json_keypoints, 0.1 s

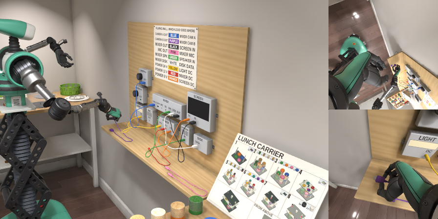R 539 -158 60, 8 51 -86, 99 -14 1, 8, tips 19 30 107, 18 62 108, 7 44 63, -10 42 56, -22 41 51. L 406 253 408, 35 -91 -21, -10 -25 96, 20, tips 15 -29 124, 21 -64 125, 4 -65 125, -12 -65 122, -28 -67 109. Base. Camera -286 -2119 737, 51 82 -28, 85 -53 1
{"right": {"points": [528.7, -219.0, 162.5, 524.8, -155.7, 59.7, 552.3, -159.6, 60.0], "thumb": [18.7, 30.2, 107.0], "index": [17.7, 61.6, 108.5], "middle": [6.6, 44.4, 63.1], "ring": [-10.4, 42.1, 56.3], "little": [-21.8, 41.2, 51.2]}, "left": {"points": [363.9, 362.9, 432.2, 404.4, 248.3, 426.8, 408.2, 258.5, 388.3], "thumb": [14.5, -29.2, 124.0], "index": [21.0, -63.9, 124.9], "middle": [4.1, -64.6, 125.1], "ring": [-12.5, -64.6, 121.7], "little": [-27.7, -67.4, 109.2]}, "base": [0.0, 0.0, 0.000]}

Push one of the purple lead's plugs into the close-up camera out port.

{"right": {"points": [522.3, -232.6, 180.2, 533.1, -170.2, 77.9, 552.2, -176.0, 78.2], "thumb": [18.7, 43.7, 100.0], "index": [20.7, 46.6, 100.5], "middle": [6.6, 44.4, 63.0], "ring": [-10.6, 42.3, 56.2], "little": [-21.6, 41.7, 51.1]}, "left": {"points": [363.8, 362.8, 432.5, 404.3, 248.2, 427.1, 408.2, 258.4, 388.4], "thumb": [14.6, -29.0, 124.0], "index": [21.0, -64.0, 124.9], "little": [-27.6, -67.2, 109.2]}}
